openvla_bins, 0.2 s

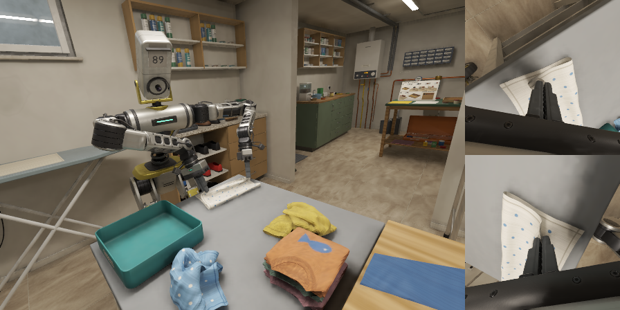R -117 149 915, 43 89 15, -82 32 48, 2. L 76 97 1027, 10 99 -7, 3 -8 -100, 2. Base. Camera 460, -7 -95 -31

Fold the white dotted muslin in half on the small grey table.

125 133 134 126 124 122 0 126 133 134 122 136 130 0 128 128 128
